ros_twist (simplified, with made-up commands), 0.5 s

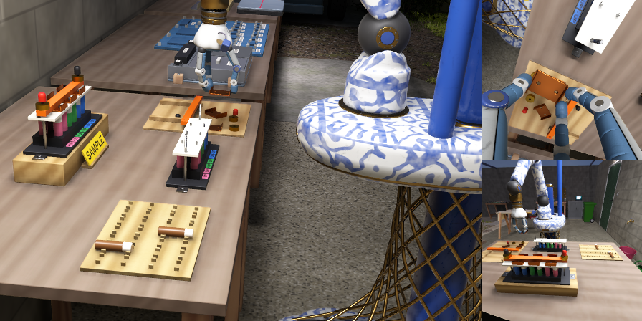R 443 -69 137, 0 -2 -100, 100 -8 1, 40, tips 0 -55 152, 12 7 150, -12 7 150. Base. Camera 265 1389 557, 6 -92 -39, -99 -9 5

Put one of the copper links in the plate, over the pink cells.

twist: {linear: {x: 0.045, y: 0.283, z: 0.021}, angular: {x: -0.01, y: -0.01, z: 0.08}}
gripper: {position: 0.025}
thumb: {thumb_x: 0.000, thumb_y: 0.000, thumb_z: 0.000}
index: {index_x: 0.000, index_y: 0.000, index_z: 0.000}
middle: {middle_x: 0.000, middle_y: 0.000, middle_z: 0.000}
cmd_vel: {linear: {x: 0.000, y: 0.000}, angular: {z: 0.000}}
